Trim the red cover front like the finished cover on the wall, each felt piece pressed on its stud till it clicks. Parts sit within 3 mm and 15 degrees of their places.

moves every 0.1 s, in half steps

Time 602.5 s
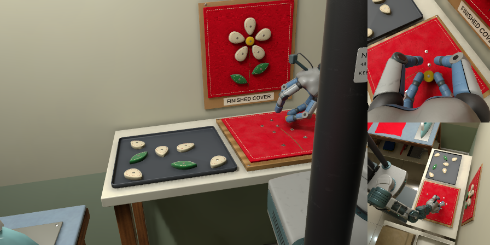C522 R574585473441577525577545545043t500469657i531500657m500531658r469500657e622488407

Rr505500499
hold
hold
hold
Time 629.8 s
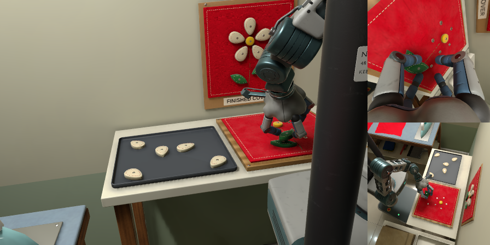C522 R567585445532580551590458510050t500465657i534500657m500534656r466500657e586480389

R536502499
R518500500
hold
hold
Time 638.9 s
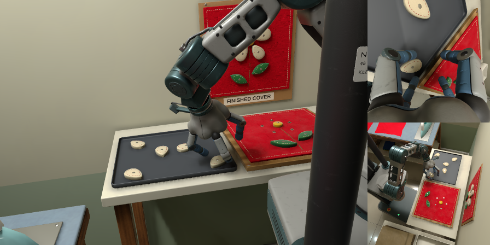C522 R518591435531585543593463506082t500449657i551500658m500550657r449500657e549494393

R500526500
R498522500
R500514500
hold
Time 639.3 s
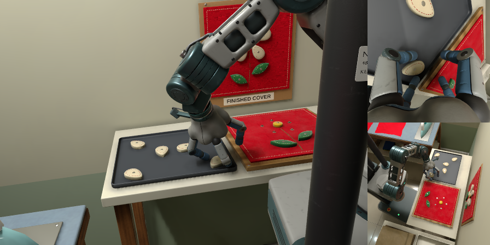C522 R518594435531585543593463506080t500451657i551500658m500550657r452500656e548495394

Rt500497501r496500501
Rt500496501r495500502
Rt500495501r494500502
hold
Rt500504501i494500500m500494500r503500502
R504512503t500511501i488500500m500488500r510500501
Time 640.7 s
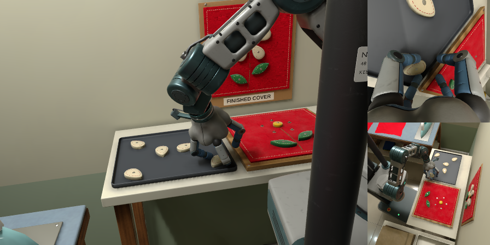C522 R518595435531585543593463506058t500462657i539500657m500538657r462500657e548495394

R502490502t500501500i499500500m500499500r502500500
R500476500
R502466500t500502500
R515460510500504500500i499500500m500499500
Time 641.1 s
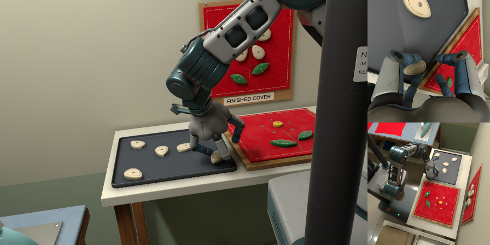C522 R519591435531585543593463506057t500461657i538500657m500538656r462500657e550493394

R531458522500508500500r503500499
R551466537500514500500t500502499i499500500m500499500
R566478547500518498500i499500500
R577488557500522498500
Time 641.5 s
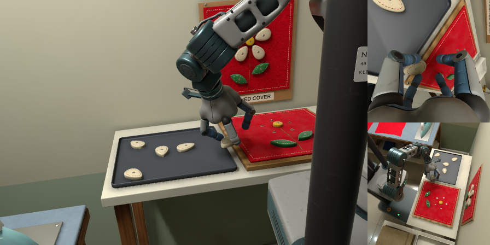C522 R527584441534585540593463499056t500462657i537500657m500537656r463500657e557489397

R582496562500522500500
R586500562500524500500
R587500560500524500500
R585500560500522500500
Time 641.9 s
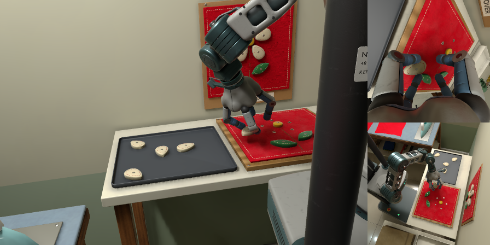C522 R547583455541585532591463482055t500462657i537500657m500537656r463500657e565488403

R586502562500522500500
R586504562500524498500
R583506560500524498500
R573506555502520500500
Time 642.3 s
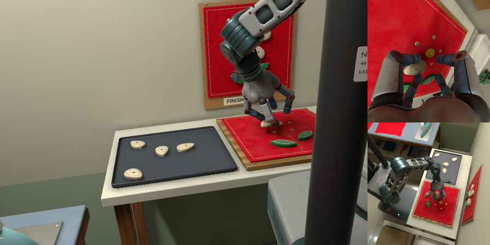C522 R565584468547585524586462466055t500462657i537500657m500537656r463500657e571490411

R564506545502516500500
R546504533502512500500
R529502522500508500500
R514500512500504500500
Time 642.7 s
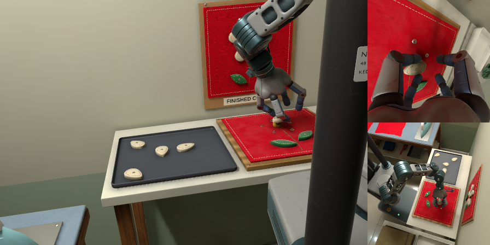C522 R576585476549585520583463458055t500462657i537500657m500537656r463500657e574491416

hold
hold
hold
hold
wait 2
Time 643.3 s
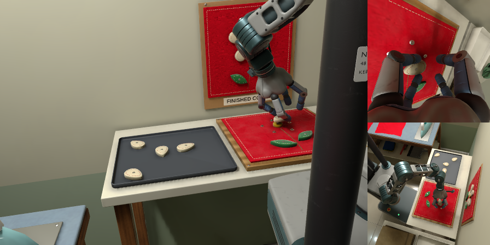C522 R576585476549585520582463457055t500462657i537500657m500537656r463500657e574491417

R511502508
R522504515500500498500
R535508525
R540512530
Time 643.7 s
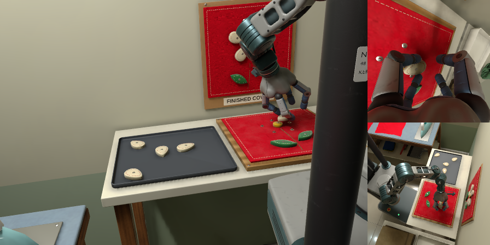C522 R580586479550585520582462457055t500462657i537500657m500537656r463500657e575492419

R535512525
R522510515
R509514507502500500500e508512501
R504518503
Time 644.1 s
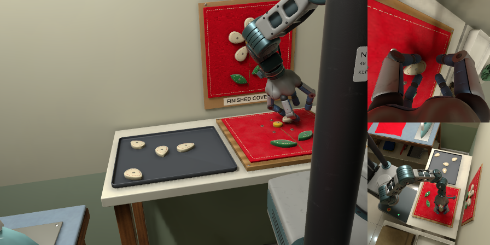C522 R586589483550584520582462457055t500462657i537500657m500537656r463500657e578494421

R502516500
R498512500
R498508500
R500506500r502500500
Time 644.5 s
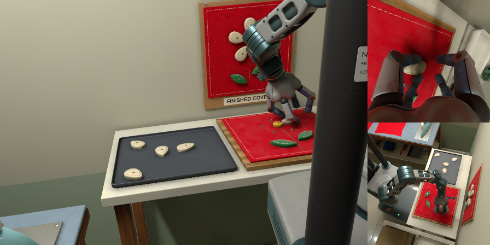C522 R586591483550584520582462457054t500463657i537500657m500537656r464500656e577495421

R500506500
hold
hold
hold
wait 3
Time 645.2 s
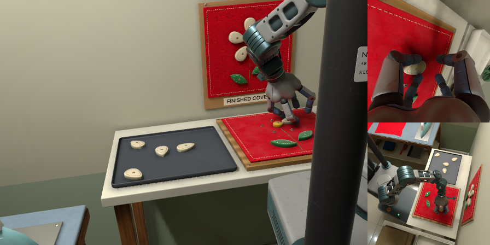C522 R586591483549585520582463457054t500463656i537500657m500537656r464500656e578495421

R500504500t500500501i501500500m500501500r500500501
R500502500t500495501i505500501m500505501r495500501
Rt500490501i510500501m500511501r489500501
R500500500t500489501i511500501m500511501r487500501
R500496500t500490500r489500500
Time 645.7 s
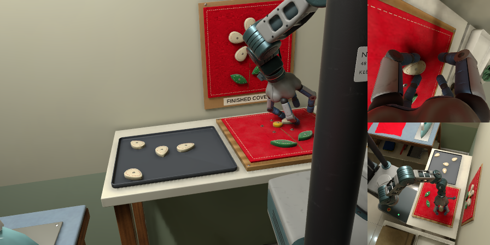C522 R586591483549585520582463457068t500457657i544500657m500545657r458500657e578495421

R498494500t500491500m500504500r490500500
R498488500t500493500r492500500
R500480498498500500500t500495500r496500500
R505476491492500497500t500501500r501500500
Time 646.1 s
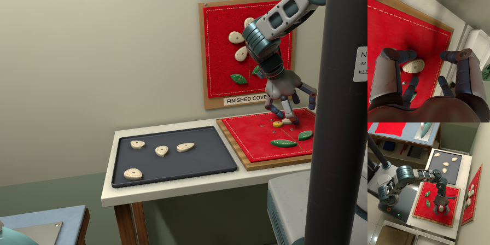C522 R586588483549585520582462457082t500448657i548500658m500549657r448500657e578494421

R508476483487500494500t500503500r503500500
R511482477479500491500
R514490474475500491500
R511498479483502492500
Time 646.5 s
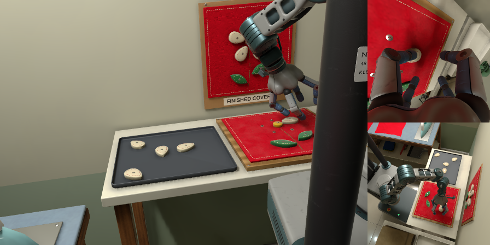C522 R588584479553584510580454462079t500450657i548500658m500549657r450500657e576493422

R506504489493502495500
R501508496496500497500
R500510500498500500500
R500514500
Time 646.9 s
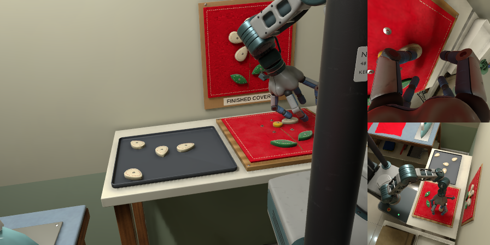C522 R589585477556583505579449465078t500451657i548500658m500549657r451500657e575494423

R500520500
R500526500t500498501
R500530500t500496502
R504532499t500491503
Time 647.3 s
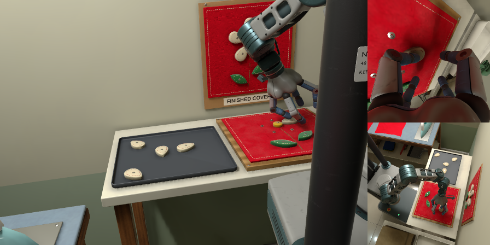C522 R587588478554584507580451464069t500461655i548500658m500549657r451500657e575495424

R506534497t500487504
Rt500482504
R513528494t500478505
Rt500474506
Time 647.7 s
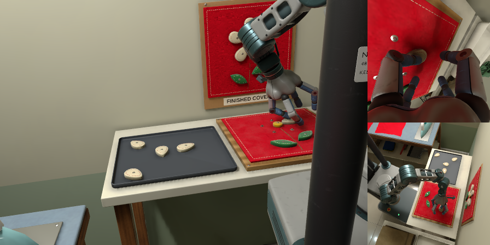C522 R586589478553585507580453463064t500465654i548500658m500549657r451500657e575495424

Rt500471506
Rt500468505
Rt500466505
Rt500464505
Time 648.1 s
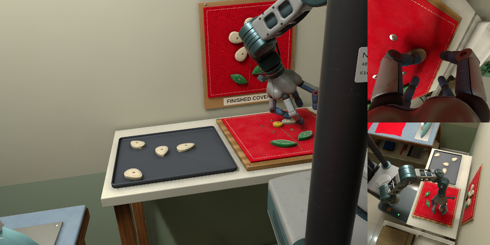C522 R587588478553585508580453463067t500463654i548500658m500549657r451500657e576495423

R511522495t500460503i503500500m500503500r498500500
R509502495t500458502
R499486496t500459501i503500500
R474476498497494494500t500463499
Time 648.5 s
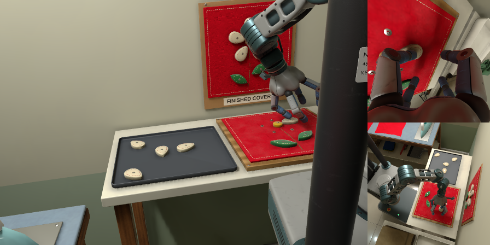C522 R589586477553584506580452463082t500450658i550500658m500551657r449500657e576494423

R446480493501492496500t500473498
R427488486505490497500t500505500
R412494482508488499500t500524501
R399500482508488499500t500526501
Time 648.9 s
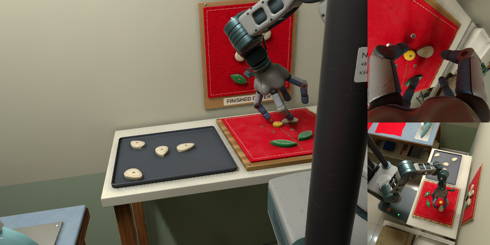C522 R574582475554583513582452468100t500432658i551500658m500551657r449500657e569493419

R396500480510488499500
R394500479510488501500t500507500
R394500479510486501500
R394502479510486501500
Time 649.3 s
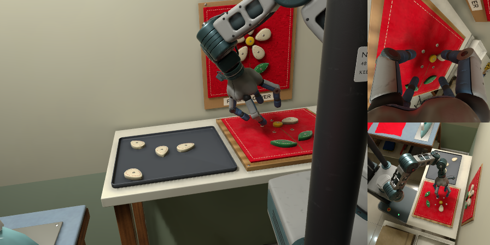C522 R551582471552582524585455472085t500448658i551500658m500551657r449500657e556494415

R394502479510486501500
R394500479510486501500
R394502479510488499500e428530478
R394504479508488499500e424532479
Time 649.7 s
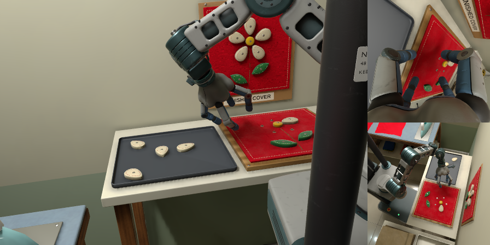C522 R528582467548580534587457477084t500448658i551500658m500551657r449500657e541498411

R394506481504486499500
R394510481505486497500
R400516482505488497500
R411516484502488498500
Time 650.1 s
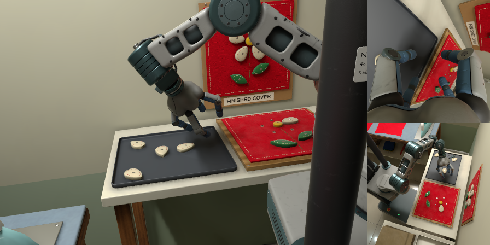C522 R505584463546578541588456484084t500448658i551500658m500551657r449500657e523505407

R431514488502490498500
R451510491502494498500e456512486
R469506494502496500500e471500490
hold
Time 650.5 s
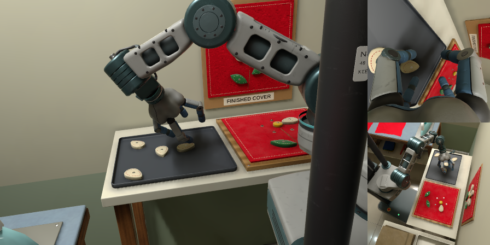C522 R494586461545577544588455488084t500448658i551500658m500551657r449500657e512508404

hold
hold
R500500500
hold
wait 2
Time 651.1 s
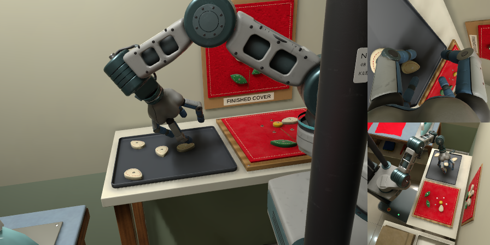C522 R493586461545577545589456488084t500448658i551500658m500551657r449500657e513508404

R505506495
R511510491498500498500
R514514490
R509520491
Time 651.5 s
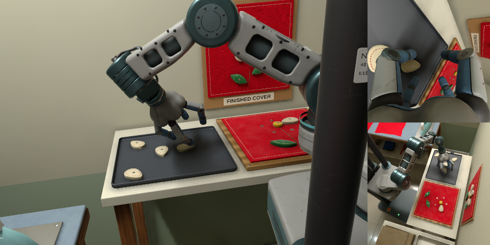C522 R495588459545577544588455489084t500448658i551500658m500551657r449500657e514508403

R505524495
R502526500
R498526500500500502500
R500524500
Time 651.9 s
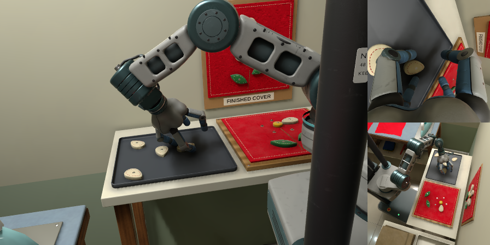C522 R495593459545577545589455488082t500450658i551500658m500551657r449500657e514510404

hold
Rt500497500r497500501
R502514500
Rt500495501r495500502
Rt500494501r494500502
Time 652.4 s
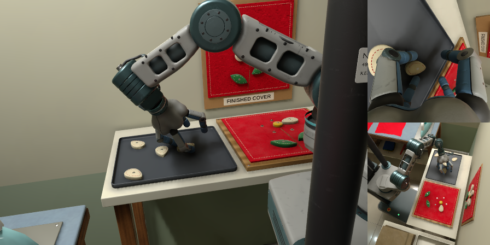C522 R495594458544578544589456488080t500452657i551500658m500551657r452500657e515510404

Rt500493501r493500502
Rt500503501i494500500m500494500r503500502
R504514503t500510501i488500500m500488500r509500501
R505514505i488500500m500488500r505500501
Rt500504500i494500500m500495500r504500500
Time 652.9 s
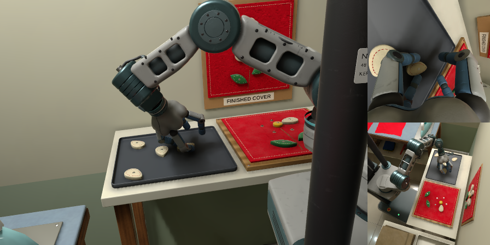C522 R495595458544578544589456489062t500461657i542500658m500542658r461500657e515510404

Rr499500500
Rt500501499i498500499m500498499r502500499
R504504503r502500500
R504502503
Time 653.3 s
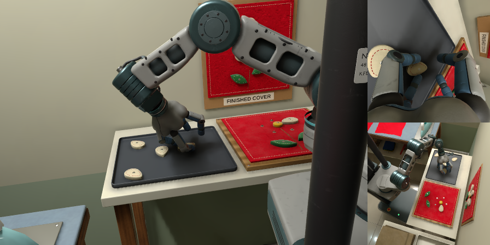C522 R495595458544578544589456489059t500461657i539500657m500540657r461500656e515511404

R504500503
R504496503
R502488500
R500476500
